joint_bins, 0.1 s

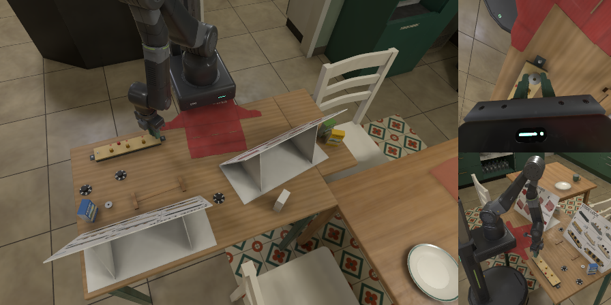R joints 42 48 120 -1 13 -165, 248 -261 850, -1 0 -100, 84 55 0, 23. Torso joints 528. Base. Camera 967 -253 1770, -49 23 -84, 36 93 4

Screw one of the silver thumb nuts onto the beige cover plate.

128 129 128 128 127 128 0 128 128 128 128
